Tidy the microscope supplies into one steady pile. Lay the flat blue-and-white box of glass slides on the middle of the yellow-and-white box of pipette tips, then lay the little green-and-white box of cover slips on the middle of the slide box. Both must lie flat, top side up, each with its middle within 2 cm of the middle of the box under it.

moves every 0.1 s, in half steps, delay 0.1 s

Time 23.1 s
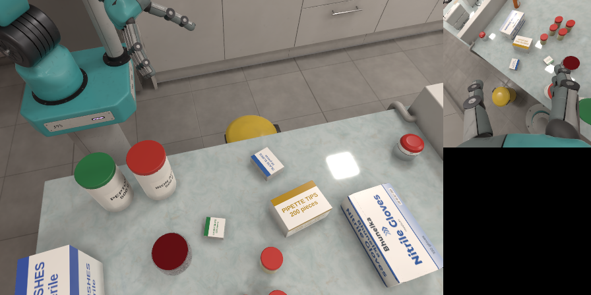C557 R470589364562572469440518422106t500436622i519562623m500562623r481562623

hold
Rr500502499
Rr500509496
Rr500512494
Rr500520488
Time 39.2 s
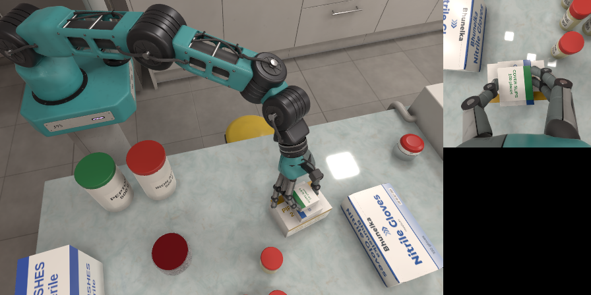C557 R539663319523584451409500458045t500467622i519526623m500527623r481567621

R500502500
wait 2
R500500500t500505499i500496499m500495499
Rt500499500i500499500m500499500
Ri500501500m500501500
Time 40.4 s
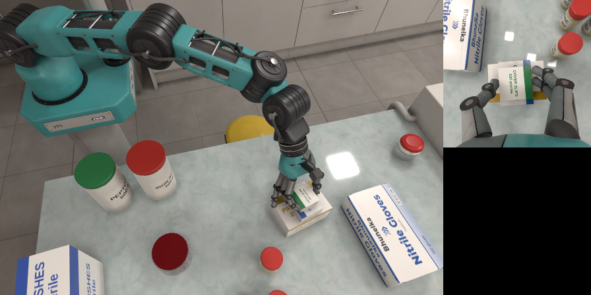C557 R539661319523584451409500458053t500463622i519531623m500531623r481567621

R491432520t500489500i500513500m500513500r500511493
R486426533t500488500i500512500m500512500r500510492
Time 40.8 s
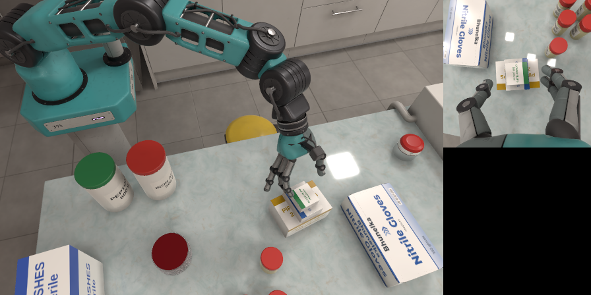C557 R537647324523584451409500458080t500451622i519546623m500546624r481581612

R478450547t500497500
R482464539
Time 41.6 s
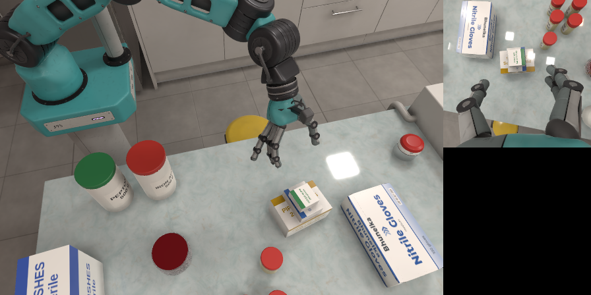C557 R532635335523584451409500458090t500447622i519551623m500551624r481586608

hold
hold
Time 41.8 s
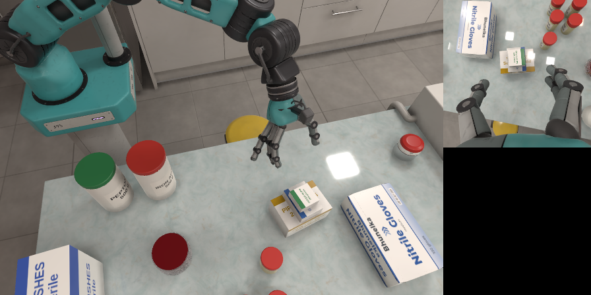C557 R532636335523584451409500458090t500447622i519551623m500551624r481586608

hold
hold
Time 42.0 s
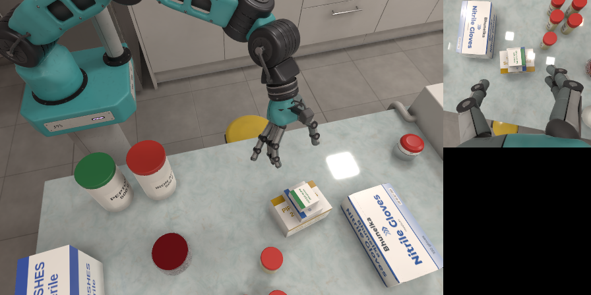C557 R532636335523584451409500458090t500447622i519551623m500551624r481586608

hold
hold
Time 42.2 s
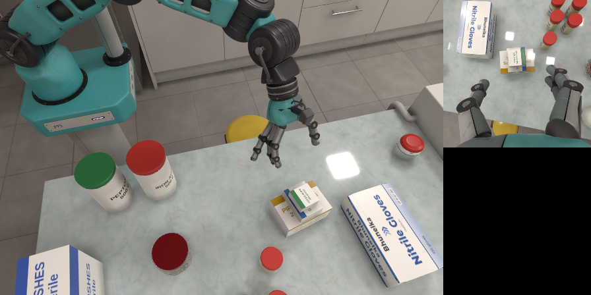C557 R532636335523584451409500458090t500447622i519551623m500551624r481586608

done
